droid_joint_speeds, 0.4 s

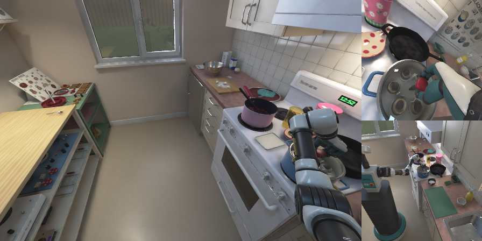R joints 46 31 56 -15 -95 71, 504 -603 1059, 0 0 -100, -9 -100 0, 21, tips 16 28 124, 24 64 125, 7 62 125, -10 43 56, -22 42 51. Torso joints 449. Base. Head 2 38. Camera 79 -3 1564, 79 3 -62, 3 -100 0

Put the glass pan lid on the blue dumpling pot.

[-0.04, 0.02, 0.07, 0.02, -0.04, 0.00, 0.94, 0.000, 0.000, 0.000, 0.000, 0.000, 0.000, 0.000, 0.000, 0.000, 0.000, 0.000, 0.000, 0.000, 0.000, 0.000, 0.000, 0.000, 0.000, 0.000, 0.00, 0.00]
